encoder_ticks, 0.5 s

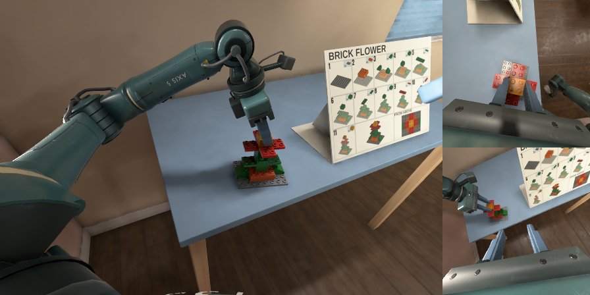R joints 120 45 -80 113 -77 79 35, 425 -89 312, 45 38 -81, 63 -77 -1, 46. L joints 73 41 -54 107 -97 94 4, 482 132 131, 21 -32 -92, -82 -57 1, 30. Torso joints 255. Base. Head 29 40. Camera 102 40 412, 67 36 -65, 48 -88 0
3416,2562,1143,3337,1174,2950,2449,46,2879,2520,1429,3260,941,3116,2093,30,255,0,0,2048,2373,2508

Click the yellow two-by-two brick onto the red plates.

3418,2560,1144,3335,1175,2952,2448,46,2883,2516,1427,3261,942,3123,2098,46,254,0,0,2048,2373,2508
